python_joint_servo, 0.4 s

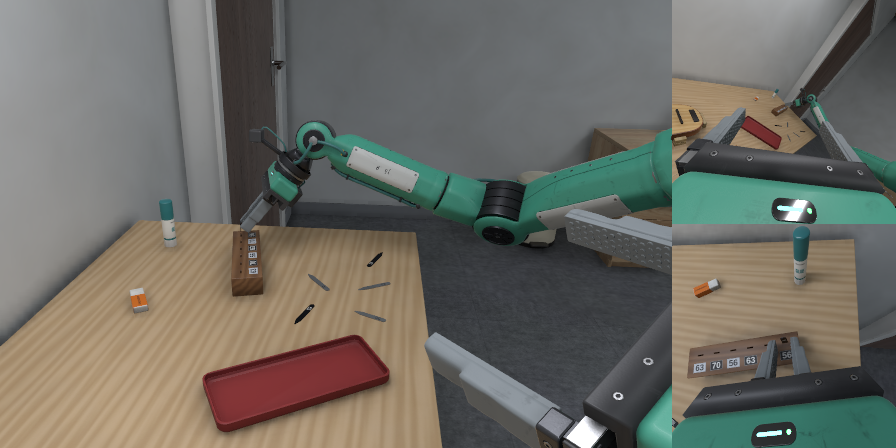R joints 40 46 -3 67 -129 72 -18, 740 -628 63, 65 4 -76, 7 -100 0, 20. L joints 39 37 -20 130 -105 51 21, 533 90 321, 48 -88 -7, -80 -47 38, 110. Torso joints 551. Camera 663 337 471, -9 -91 -40, -100 9 1
right.servo_j([0.696, 0.794, -0.057, 1.177, -2.250, 1.260, -0.322])
right.gripper.move(0.020)
left.servo_j([0.677, 0.654, -0.343, 2.272, -1.837, 0.886, 0.368])
left.gripper.move(0.110)
torso.move(0.551)

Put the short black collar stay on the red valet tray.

right.servo_j([0.708, 0.783, -0.067, 1.150, -2.257, 1.243, -0.331])
